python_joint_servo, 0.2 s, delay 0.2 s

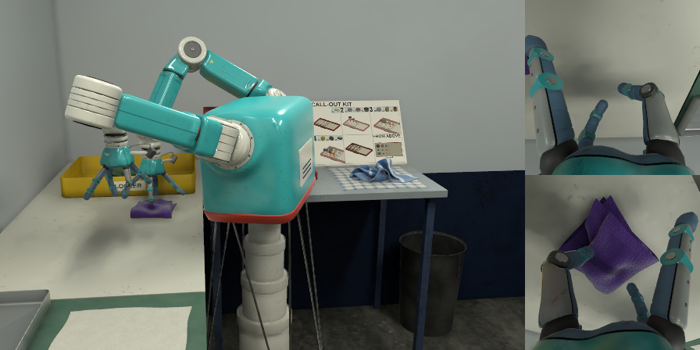R joints 131 19 -127 105 -46 36 145, 376 -33 60, -1 0 -100, -30 95 1, 70, tips 0 -42 123, 93 0 111, 0 41 123, -96 0 108. L joints 106 81 -92 136 -73 76 -133, 325 256 160, 0 0 -100, -90 43 0, 25, tips 0 19 123, 95 0 110, 0 -19 123, -96 0 109. Torso joints 379. Base. Camera -384 1455 573, 25 -93 -26, -97 -26 0
right.servo_j([2.286, 0.339, -2.225, 1.837, -0.803, 0.630, 2.525])
right.gripper.move(0.070)
right.move_thumb(0.000, -0.042, 0.123)
right.move_index(0.093, 0.000, 0.111)
right.move_middle(0.000, 0.041, 0.123)
right.move_ring(-0.096, 0.000, 0.108)
left.servo_j([1.853, 1.417, -1.602, 2.373, -1.279, 1.333, -2.324])
left.gripper.move(0.025)
left.move_thumb(0.000, 0.019, 0.123)
left.move_index(0.095, 0.000, 0.110)
left.move_middle(0.000, -0.019, 0.123)
left.move_ring(-0.096, 0.000, 0.109)
torso.move(0.379)
base.move(0.000, 0.000, 0.000)

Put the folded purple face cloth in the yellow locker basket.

right.servo_j([2.252, 0.289, -2.256, 1.821, -0.826, 0.582, 2.539])
right.move_index(0.095, 0.000, 0.109)
right.move_ring(-0.097, 0.000, 0.108)
left.move_index(0.097, 0.000, 0.108)
left.move_middle(0.000, -0.019, 0.122)
left.move_ring(-0.096, 0.000, 0.108)
